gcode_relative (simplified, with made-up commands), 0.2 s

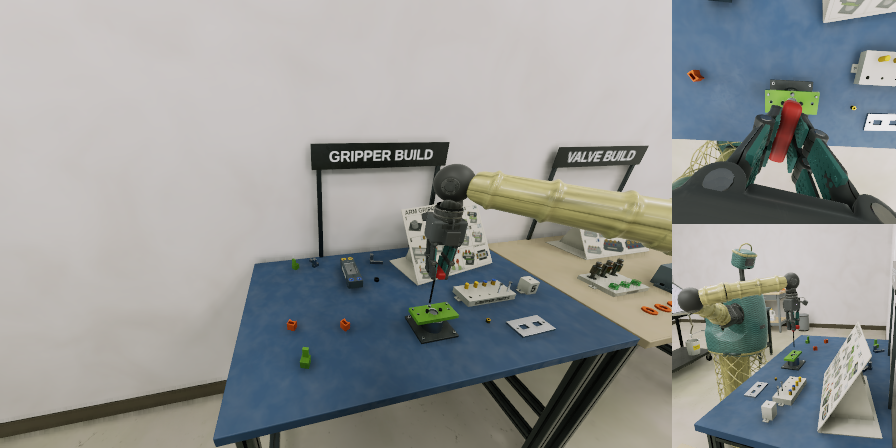R 642 -290 215, -1 0 -100, -7 -100 0, 19. Base. Camera 143 -4 559, 92 -3 -39, -3 -100 0

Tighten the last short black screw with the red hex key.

G91 G1 X-0.8 Y1.2 Z-13.0 A0.3 B-0.1 C9.8 S0.0
